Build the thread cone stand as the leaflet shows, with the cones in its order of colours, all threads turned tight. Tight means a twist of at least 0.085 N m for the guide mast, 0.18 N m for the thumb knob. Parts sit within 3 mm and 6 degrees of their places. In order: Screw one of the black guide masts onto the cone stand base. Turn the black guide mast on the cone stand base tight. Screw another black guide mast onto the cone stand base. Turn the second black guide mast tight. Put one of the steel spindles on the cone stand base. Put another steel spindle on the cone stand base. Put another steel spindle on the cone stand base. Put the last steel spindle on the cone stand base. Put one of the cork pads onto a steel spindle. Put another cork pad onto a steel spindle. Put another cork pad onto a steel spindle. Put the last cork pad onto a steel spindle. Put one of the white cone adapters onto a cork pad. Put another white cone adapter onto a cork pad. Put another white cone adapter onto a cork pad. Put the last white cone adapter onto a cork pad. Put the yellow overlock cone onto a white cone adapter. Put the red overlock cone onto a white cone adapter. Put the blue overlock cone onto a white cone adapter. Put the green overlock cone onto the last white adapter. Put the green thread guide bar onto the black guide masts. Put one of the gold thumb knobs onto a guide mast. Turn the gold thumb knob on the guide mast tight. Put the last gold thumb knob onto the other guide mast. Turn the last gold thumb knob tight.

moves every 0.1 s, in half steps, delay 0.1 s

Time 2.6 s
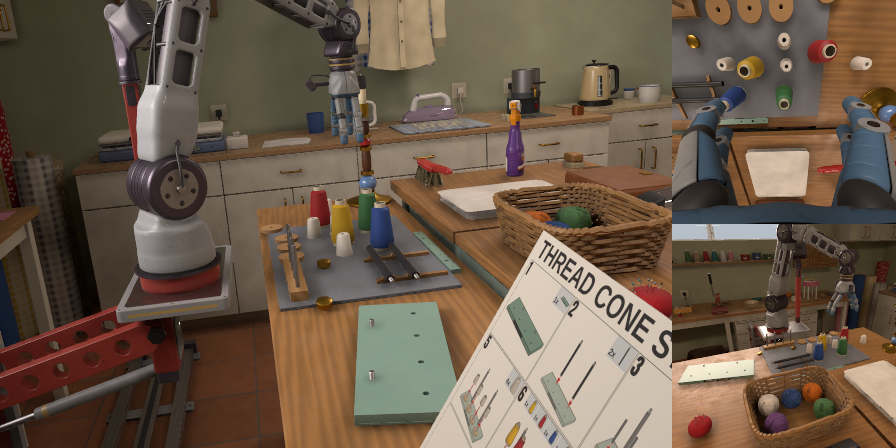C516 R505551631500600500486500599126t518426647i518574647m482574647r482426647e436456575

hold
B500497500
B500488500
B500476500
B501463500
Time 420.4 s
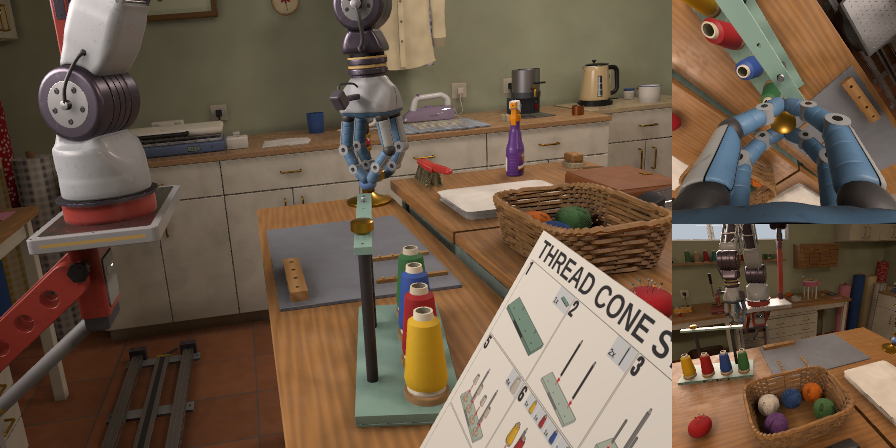C516 R515550496500600500418500557000t519495645i518507645m482506645r482493645e448422513

hold
R501500502
hold
hold
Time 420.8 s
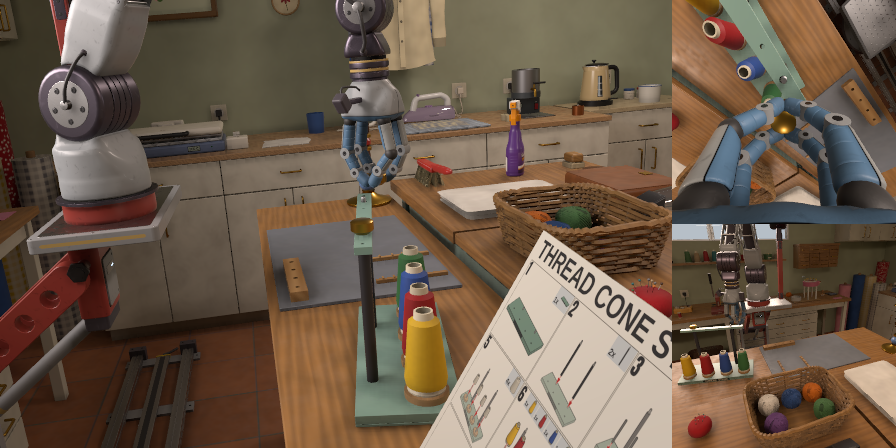C516 R515550496500600500418500557000t519495645i518507645m482506645r482493645e448422513

R500500500
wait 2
R497500497
R494500491
R484502477
R477502467
R474504463
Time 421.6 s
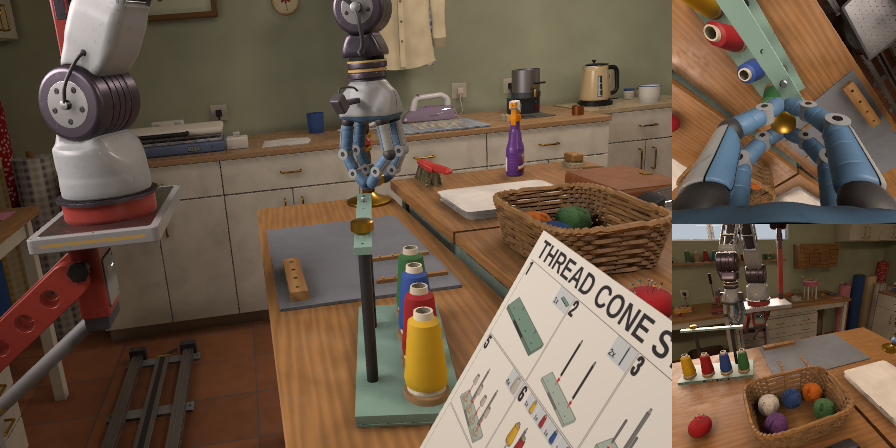C516 R513550493500600500418500557000t519495645i518507645m482506645r482493645e447421512

R475506469
R484508479
R493508489
R499512496
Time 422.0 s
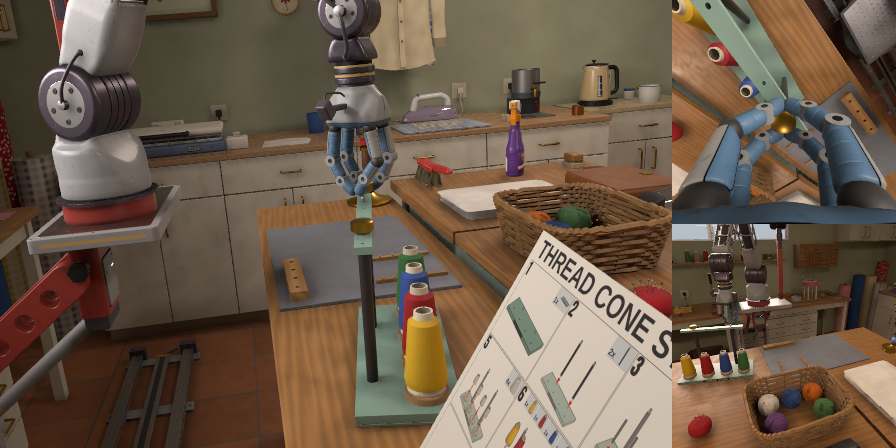C516 R509551488500600500418500557000t519495645i518507645m482506645r482493645e446421510

R498512499
R500508500
R500504500
hold
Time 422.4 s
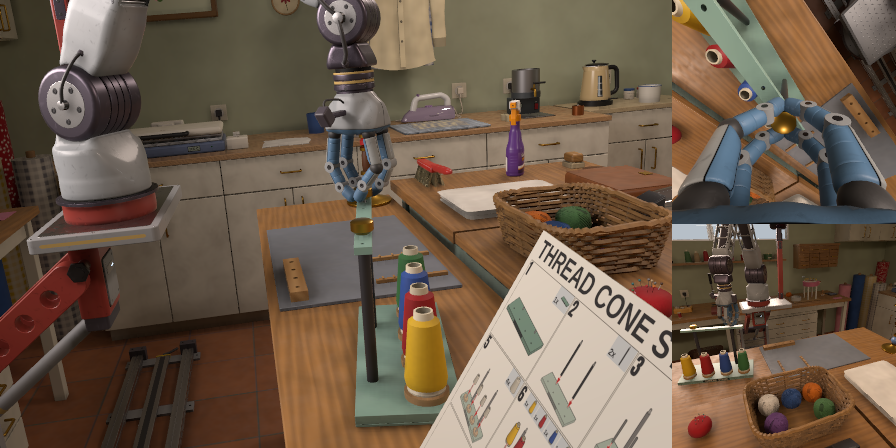C516 R509553487500600500418500557000t519495645i518507645m482506645r482493645e447422509

hold
R500502500500528500500
R500502500500558500500
R500502500500590500500
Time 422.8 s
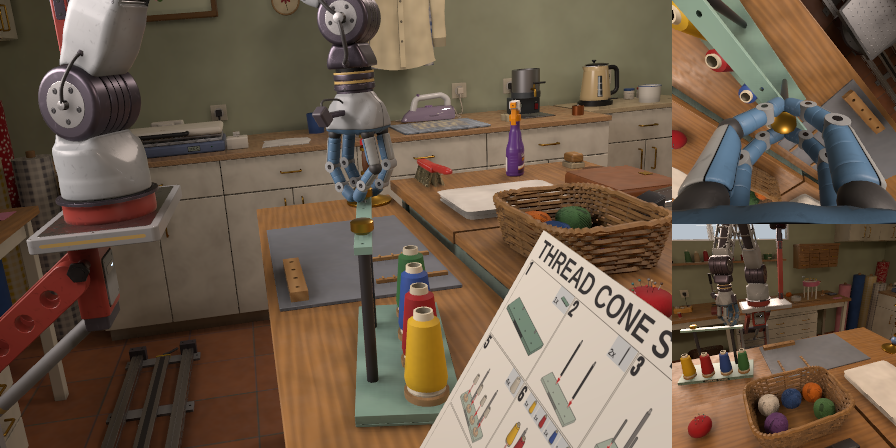C516 R509553487500600500429500571000t519495645i518507645m482506645r482493645e447422509

R500502500500612500500
R500502500499626498500
R500502500499628498500
R500502500501628498500
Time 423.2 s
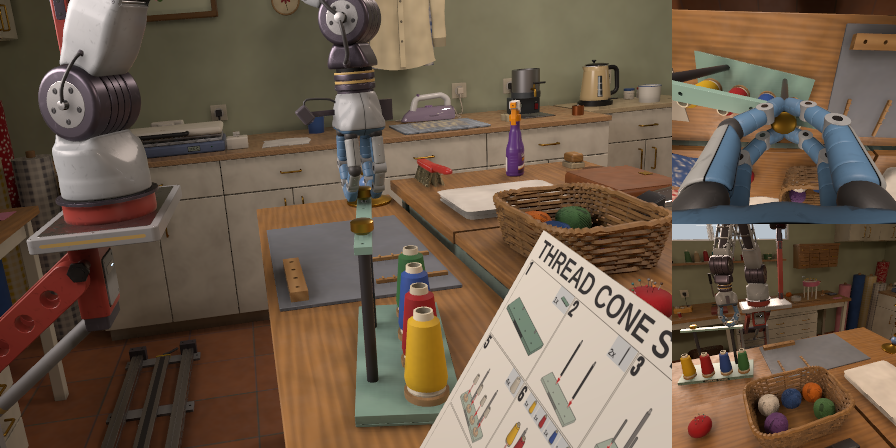C516 R509553488500600499502501600000t519495645i518507645m482506645r482493645e447422509

R500502500502628499500
R499502498502628499500
R500502500500628500500
R500502500500628500500
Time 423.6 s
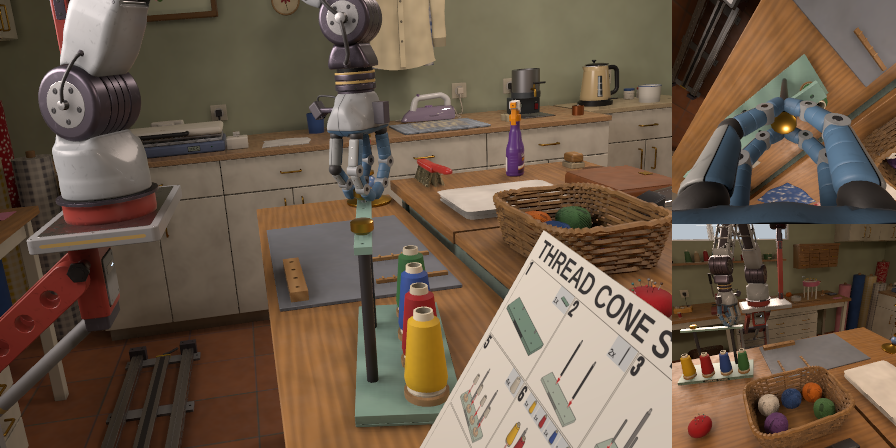C516 R509554487500600500579501562000t519495645i518507645m482506645r482494645e447422509

R500502500500628500500
R499502498499626498500
R500502500499626498500
R498502501500628500500
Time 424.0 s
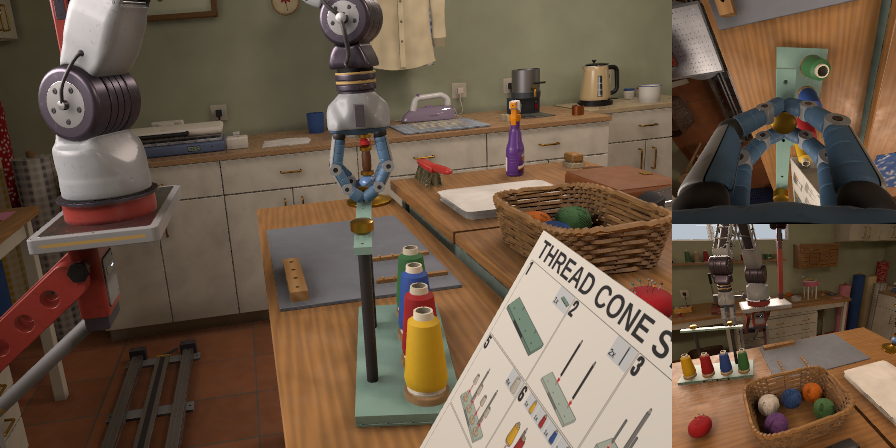C516 R509554487500600500598500479000t519495645i518507645m482506645r482494645e448422509

R498502501500628500500
R500502500500628500500
R500502500499626498500
R500502500500626500500
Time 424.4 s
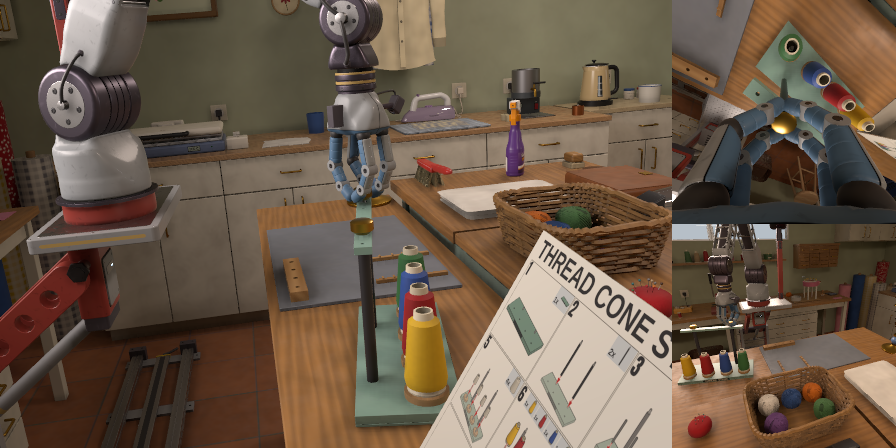C516 R509554487499600500546501411000t519495645i518506645m482506645r482494645e448422509

R498502501500628500500
R500502500500628500500
R500502500499628498500
R500502500500626500500
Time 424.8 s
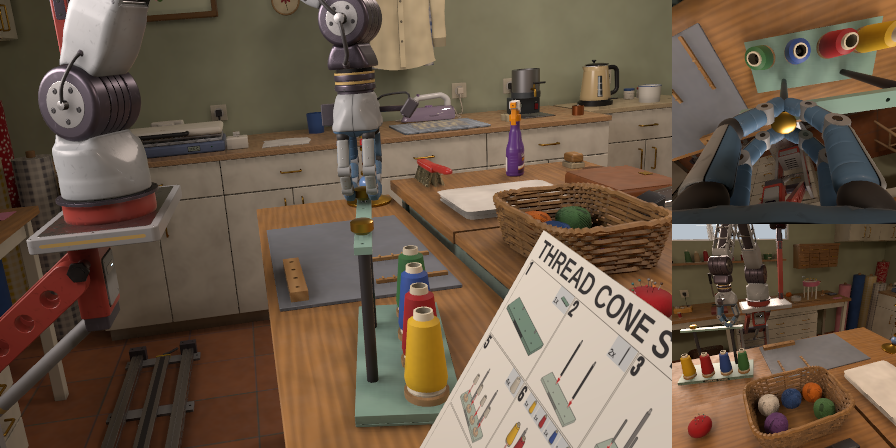C516 R509554487500600500461500408000t519495645i518506645m482506645r482494645e447422509

R500502500500626500500
R500500500500626500500
R500498500500624500500
R500496500500606500500
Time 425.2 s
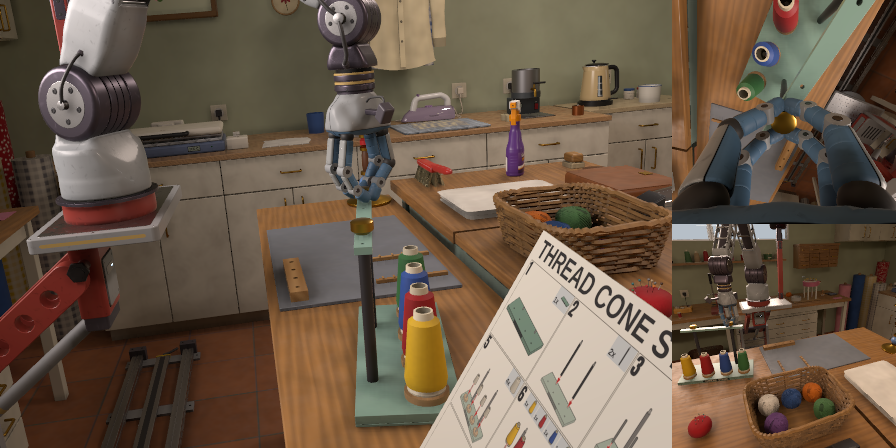C516 R509554487500600500404500471000t519495645i518506645m482506645r482494645e447422509

R500494500500580500500
R500494500499546498500
hold
hold
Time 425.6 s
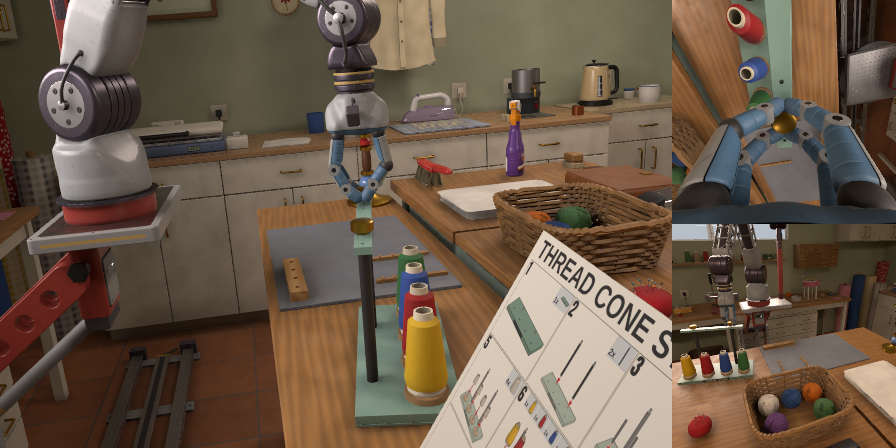C516 R509554487501600500400501508000t519495645i518507645m482506645r482493645e447422509

hold
R500494500500496500500t499507497i500488495m500489495r500511495
R500494500500492500500t499500499i500497498m500498498r500503498
R500494500502490499500t499491501i500507501m500508501r500493501
R500494500502490499500t499488501i500511501m500511501r500490501
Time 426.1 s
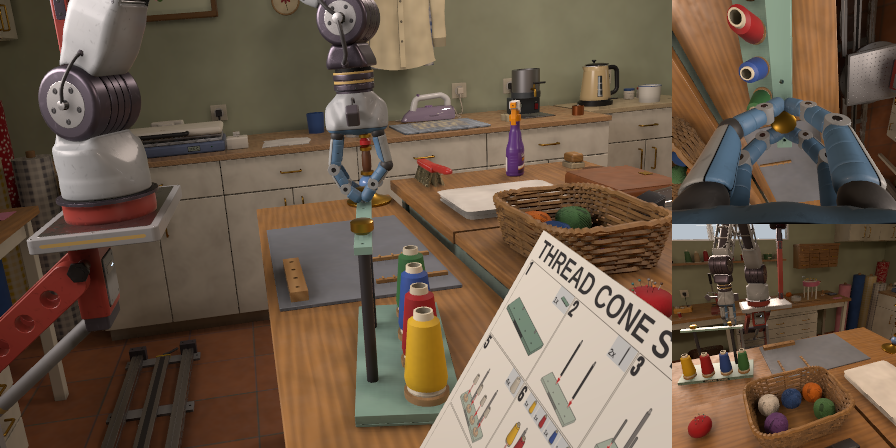C516 R509553487501600500400501505000t519493646i518507645m482507645r482492645e447422509

R499494498500490500500t499488501i500511501m500511501r500489501
R498498499500486500500i500509501m500509501r500491501
R500500500501466502500t500499500i500503500m500503500r500497500
R500500500501442502500i500499500
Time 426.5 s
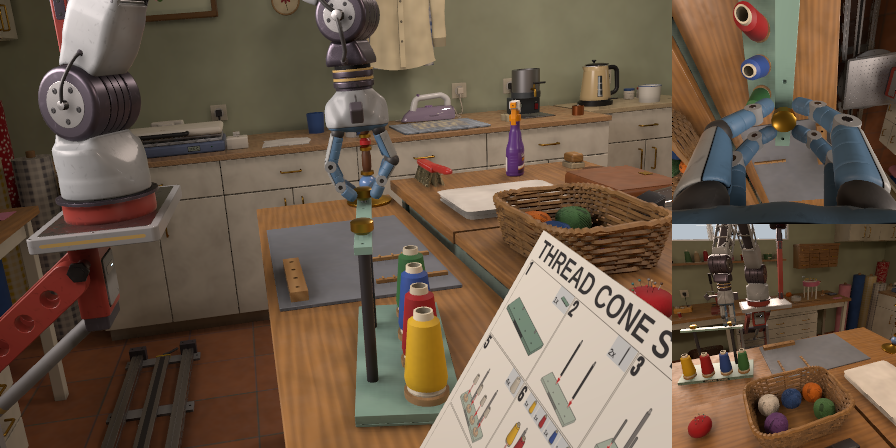C516 R509553487501600500400501496022t518481646i518519647m482519646r482481647e446422509

R500502500498412501500i500498500m500498500r500502500
R498502501500390500500
R501500502500378500500
R500500500500376500500
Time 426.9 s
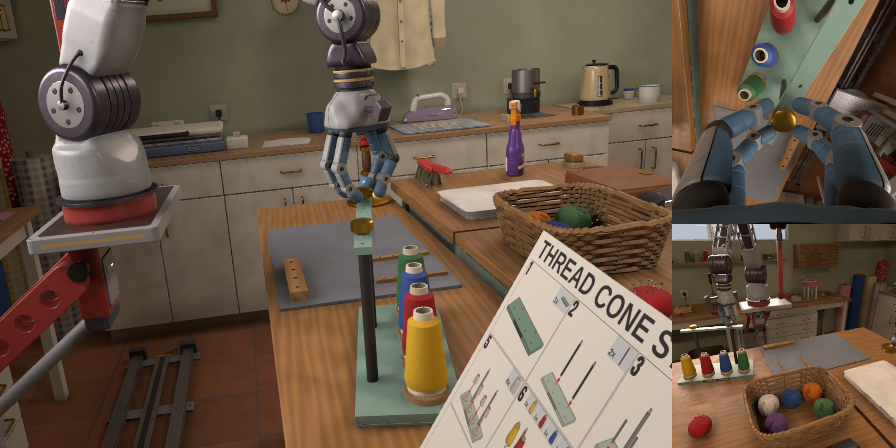C516 R508553487500600501430500429019t518482646i518517647m482518646r482482646e447422509

R500500500500376500500
R500500500500374500500
R500500500500374500500
R500500500500374500500
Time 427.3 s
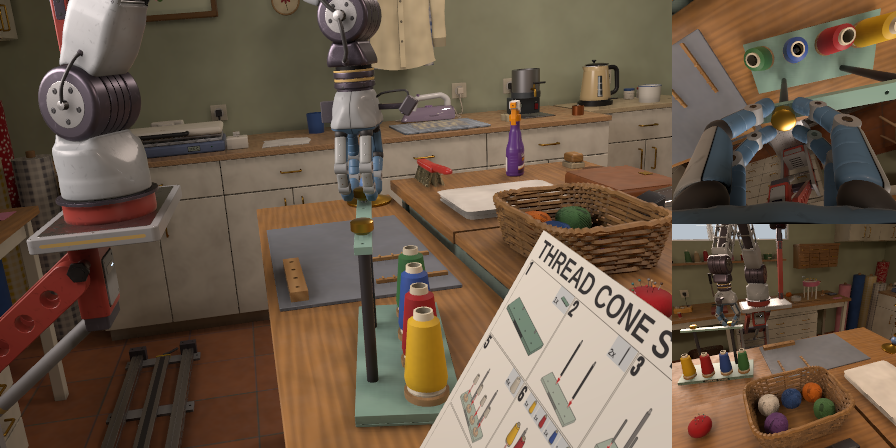C516 R508553487500600501498501400019t518482646i518517647m482517646r482483646e447422509

R500500500500376500500
R500500500500376500500
R500500500500374500500
R500500500498374501500
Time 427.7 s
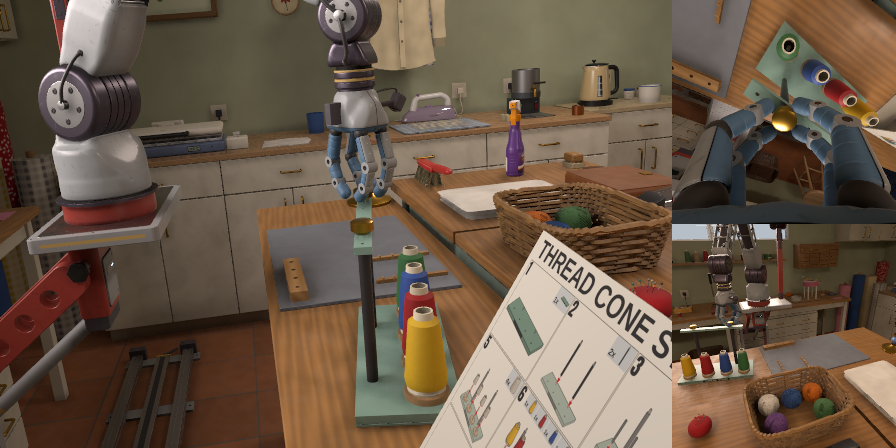C516 R508553487499600500575501434019t518482646i518517647m482517646r482483646e447422509

R502500499498374501500
R500500500500376500500
R500500500500376500500
R500500500500376500500
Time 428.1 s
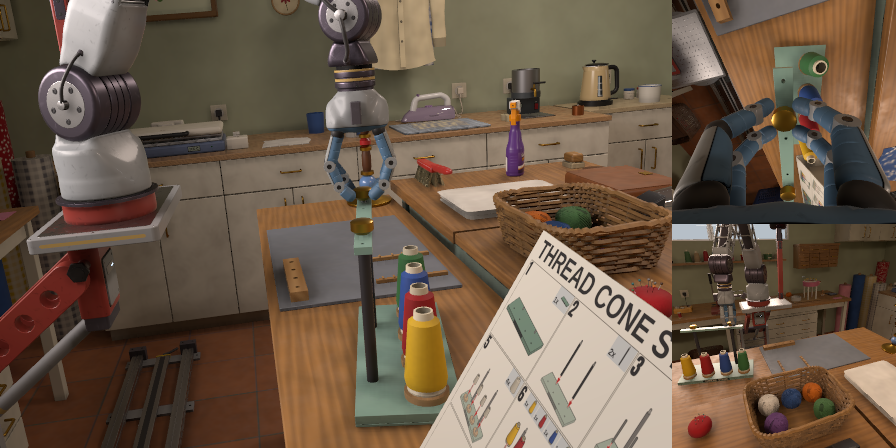C516 R508553487500600500599500514019t518482646i518517647m482517646r482483646e447422509

R500500500498374501500
R500500500499374502500
R498500501501374502500
R500500500501374502500
